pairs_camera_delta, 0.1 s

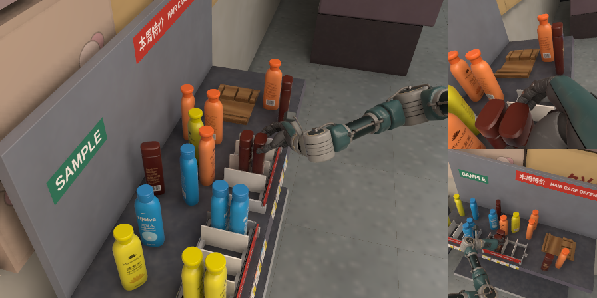R 116 -21 1228, -74 33 58, 28 -64 72, 60, tips 14 10 125, 23 85 125, 6 85 125, -10 42 57, -22 42 52. Base. Camera 975, 1 -76 -65

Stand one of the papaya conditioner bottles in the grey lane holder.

position x=+0 y=+0 z=+0 grip=+8 thumb thumb_x=+0 thumb_y=-4 thumb_z=+0 index index_x=+0 index_y=+4 index_z=+0 middle middle_x=+0 middle_y=+5 middle_z=+0 ring ring_x=+0 ring_y=-1 ring_z=+6 little little_x=+1 little_y=-1 little_z=+5 | base forward=+0 left=+0 turn_left=+0.0
